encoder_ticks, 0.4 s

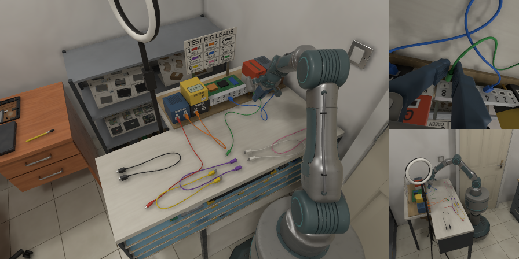R joints 27 34 93 24 38 -42, 644 -247 53, 37 9 -93, 2 99 10, 11. Torso joints 90. Base. Camera -101 427 873, 63 -27 -73, -45 -89 -6
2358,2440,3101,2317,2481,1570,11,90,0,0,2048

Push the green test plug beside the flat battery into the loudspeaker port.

2365,2433,3111,2330,2466,1548,0,90,0,0,2048
